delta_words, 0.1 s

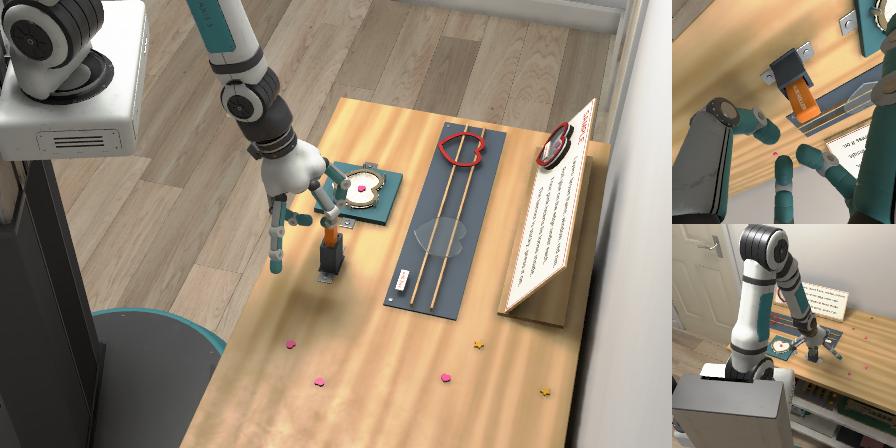R -31 1150 1161, 39 91 -14, 89 -41 -21, 23, tips 0 -20 132, 113 -36 129, 12 16 132, -12 16 133, -112 -36 129. Base. Camera 1273, 0 70 71, 100 1 0

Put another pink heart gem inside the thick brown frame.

R left 15 down 10 near 45 tipleft 6t500500500i501500499m500499500r500500499l500500500
